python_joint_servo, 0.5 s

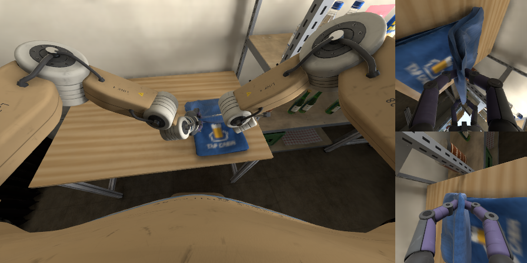R joints 98 -4 -135 98 -80 -33 23, 486 -225 169, 65 -38 -66, -74 -10 -67, 2, tips 0 -11 144, 0 7 144. L joints 90 2 -117 103 -42 -51 -4, 453 -13 171, 66 -33 -68, 74 10 67, 2, tips 0 11 144, 0 -8 144. Torso joints 591. Base. Head 0 57. Camera 88 0 646, 54 0 -84, 0 -100 0
right.servo_j([1.717, -0.077, -2.351, 1.709, -1.389, -0.576, 0.406])
right.gripper.move(0.002)
right.move_thumb(0.000, -0.011, 0.144)
right.move_index(0.000, 0.007, 0.144)
left.servo_j([1.567, 0.041, -2.048, 1.789, -0.736, -0.884, -0.071])
left.gripper.move(0.002)
left.move_thumb(0.000, 0.011, 0.144)
left.move_index(0.000, -0.008, 0.144)
torso.move(0.591)
base.move(0.000, 0.000, 0.000)
head.move(0.000, 1.000)

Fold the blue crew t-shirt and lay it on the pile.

right.servo_j([1.693, -0.145, -2.438, 1.769, -1.370, -0.567, 0.544])
right.gripper.move(0.000)
right.move_thumb(0.000, 0.009, 0.134)
right.move_index(0.000, -0.022, 0.126)
left.servo_j([1.502, 0.016, -2.064, 1.816, -0.758, -0.954, -0.029])
left.gripper.move(0.000)
left.move_thumb(0.000, -0.010, 0.133)
left.move_index(0.000, 0.021, 0.127)
torso.move(0.588)
